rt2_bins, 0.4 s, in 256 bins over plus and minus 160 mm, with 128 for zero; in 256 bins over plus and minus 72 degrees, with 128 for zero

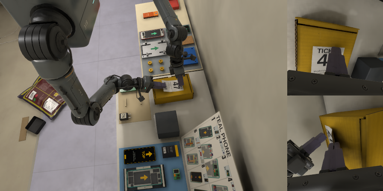R 335 -4 866, 89 18 -42, -42 -9 -91, 0. L 433 12 869, 17 -31 -94, 19 -92 34, 0. Base. Camera 415 -652 1868, -16 50 -85, 99 9 -13

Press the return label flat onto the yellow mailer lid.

0 128 128 128 128 128 128 216 128 128 118 128 128 128 255 128 128 128
